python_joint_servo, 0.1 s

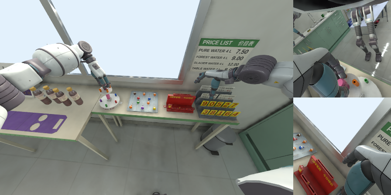R joints 61 95 -51 127 -117 44 -143, 570 -439 264, 10 2 -99, 98 15 10, 119, tips 21 -14 152, 30 130 154, 6 130 154. L joints 101 34 -86 59 120 -98 -108, 777 221 202, -1 0 -100, 71 71 0, 25, tips 22 -34 153, 30 -78 155, 6 -81 155. Torso joints 509. Base. Camera 175 -13 678, 67 -10 -74, -15 -99 0
right.servo_j([1.070, 1.661, -0.890, 2.221, -2.039, 0.762, -2.488])
right.gripper.move(0.119)
right.move_thumb(0.021, -0.014, 0.152)
right.move_index(0.030, 0.130, 0.154)
right.move_middle(0.006, 0.130, 0.154)
left.servo_j([1.757, 0.585, -1.505, 1.030, 2.087, -1.716, -1.885])
left.gripper.move(0.025)
left.move_thumb(0.022, -0.034, 0.153)
left.move_index(0.030, -0.078, 0.155)
left.move_middle(0.006, -0.081, 0.155)
torso.move(0.509)
base.move(0.000, 0.000, 0.000)

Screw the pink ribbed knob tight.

right.servo_j([1.070, 1.662, -0.891, 2.222, -2.040, 0.763, -2.486])
right.move_middle(0.006, 0.130, 0.155)
left.servo_j([1.737, 0.707, -1.488, 1.191, 2.111, -1.441, -1.509])
left.gripper.move(0.039)
left.move_thumb(0.022, -0.027, 0.153)
left.move_index(0.030, -0.087, 0.155)
left.move_middle(0.006, -0.088, 0.155)
